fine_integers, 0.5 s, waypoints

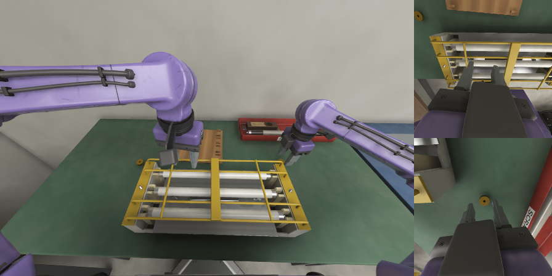R 458 -306 43, 0 0 -100, 99 12 0, 42. L 350 58 180, 1 -1 -100, -20 -98 0, 42. Base. Head 0 46. Camera 131 0 489, 70 0 -72, 0 -100 0
45789,-30620,4330,-20846,-23470,50,4174,34977,5842,17970,31209,-3098,95,4227,0,0,0,-13,7994

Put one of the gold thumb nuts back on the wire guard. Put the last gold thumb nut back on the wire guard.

45960,-30592,4176,-20873,-23477,-11,4174,43776,23239,13175,30175,-8829,23,4226,1,0,1,-31,7996
